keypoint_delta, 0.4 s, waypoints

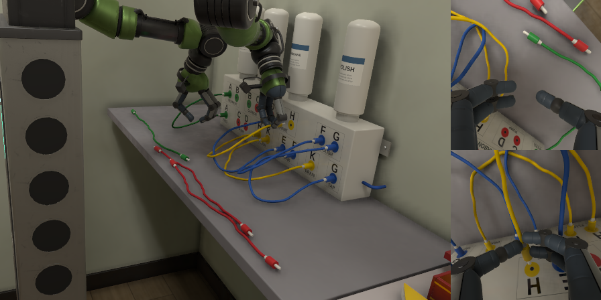R 151 320 1106, 12 99 5, -33 -1 94, 3, tips 0 -13 129, 12 3 131, -12 11 131. L -46 343 1179, 19 98 0, -87 17 46, 26, tips 0 22 130, 12 -21 130, -12 -21 131. Base. Camera 436, 3 34 94, 100 -9 0

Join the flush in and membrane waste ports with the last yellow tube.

R506500503497501503501501495t500506497i500494497m500496498 L500500500504499498496500503t500501500i500499500m500500500 B500500500
